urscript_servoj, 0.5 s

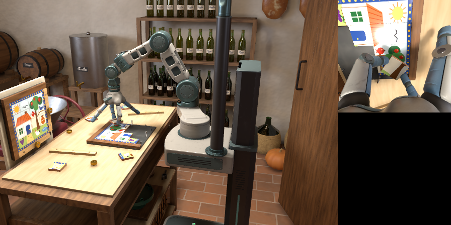R joints 67 -73 23 106 1 51 53, 505 -113 897, 1 -1 -100, 68 -74 1, 50, tips 0 -33 157, 125 0 137, 0 36 157, -126 0 137. Torso joints 571. Base. Camera -165 1301 1510, 24 -90 -35, -97 -26 0
servoj([1.1661, -1.2777, 0.3970, 1.8550, 0.0126, 0.8823, 0.9314])
rq_move(175)
set_thumb([0.000, -0.033, 0.157])
set_index([0.125, 0.000, 0.137])
set_middle([0.000, 0.036, 0.157])
set_ring([-0.126, 0.000, 0.137])
set_torso([0.571])
set_base([0.000, 0.000, 0.0000])

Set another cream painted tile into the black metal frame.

servoj([1.2830, -1.4495, 0.2169, 2.1402, 0.0028, 0.7873, 1.8362])
rq_move(199)
set_thumb([0.000, -0.020, 0.153])
set_middle([0.000, 0.014, 0.148])
set_ring([-0.126, 0.000, 0.136])
set_base([0.000, 0.000, 0.0003])
